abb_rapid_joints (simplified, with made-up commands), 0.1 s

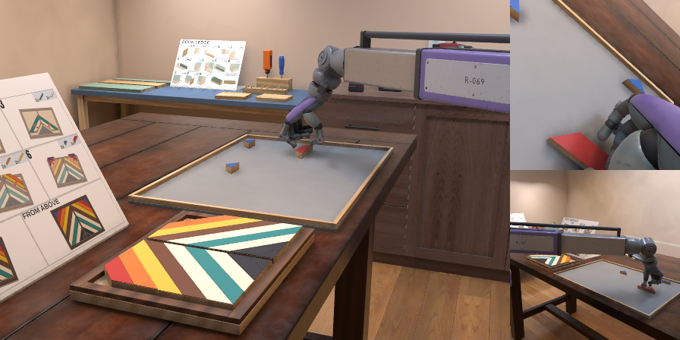R joints 46 88 246 18 -71 -48, 618 -513 25, -21 1 -98, 98 -3 -21, 17, tips 17 23 104, 17 72 105, 7 36 87, -9 32 78, -18 32 70. Torso joints 680. Base. Camera 227 983 392, 32 -91 -27, -94 -33 1
MoveAbsJ [46.4,88.0,245.9,18.3,-70.6,-47.9], v10, fine, tool0;
g_MoveTo 16.6;
Set_thumb [17.2,22.9,104.0];
Set_index [17.4,72.5,105.1];
Set_middle [6.6,36.5,86.9];
Set_ring [-8.6,31.7,78.5];
Set_little [-18.3,32.4,70.4];
Set_torso [679.6];
Set_base [0.0,0.0,0.0];

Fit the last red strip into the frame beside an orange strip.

MoveAbsJ [46.4,87.3,243.6,18.7,-69.7,-48.2], v100, fine, tool0;
g_MoveTo 9.9;
Set_thumb [17.3,27.0,103.9];
Set_index [17.4,67.4,105.1];
Set_middle [6.6,36.6,86.9];
Set_ring [-8.6,31.6,78.1];
Set_little [-18.0,32.0,70.6];
Set_base [-0.1,0.2,0.0];
